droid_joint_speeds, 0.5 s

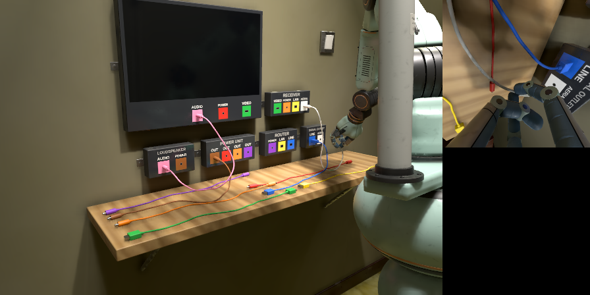R joints 42 42 116 -44 -22 27, 454 -353 880, 56 -22 -80, 74 -30 60, 13, tips 0 28 102, 8 0 142, -8 -1 141. Torso joints 312. Base. Camera -368 763 1171, 81 -54 -22, -56 -83 -1

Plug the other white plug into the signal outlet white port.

[0.10, 0.11, -0.38, -1.43, -0.17, 0.81, 0.89, 0.000, 0.000, 0.000, 0.000, 0.000, 0.000, 0.000, 0.000, 0.000, 0.000, 0.000, 0.000, 0.000]
